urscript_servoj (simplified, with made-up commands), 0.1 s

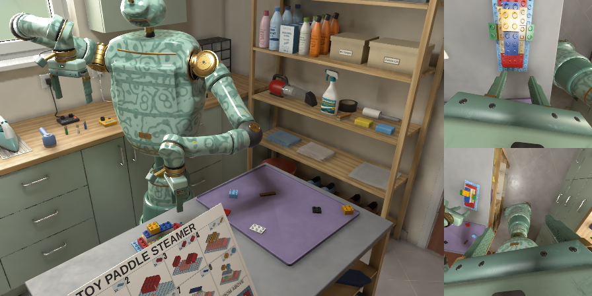R joints 126 25 -99 99 -96 111 -145, 403 -84 446, 0 0 -100, 0 -100 0, 110. L joints 36 46 -45 107 96 -121 39, 412 271 112, 1 -1 -100, -72 -70 0, 46. Torso joints 448. Base. Camera 1313 772 838, -83 -31 -45, -35 94 -1
right: servoj([2.1954, 0.4413, -1.7337, 1.7269, -1.6715, 1.9347, -2.5233])
right: rq_move(0)
left: servoj([0.6333, 0.7959, -0.7785, 1.8624, 1.6814, -2.1082, 0.6759])
left: rq_move(149)
set_torso([0.448])
set_base([0.000, 0.000, 0.0000])

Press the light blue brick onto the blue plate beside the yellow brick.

right: servoj([2.1950, 0.4406, -1.7341, 1.7275, -1.6724, 1.9341, -2.5218])
left: servoj([0.4463, 0.9652, -0.6998, 2.0600, 1.6601, -2.0147, 0.5451])
set_base([0.000, 0.000, -0.0002])
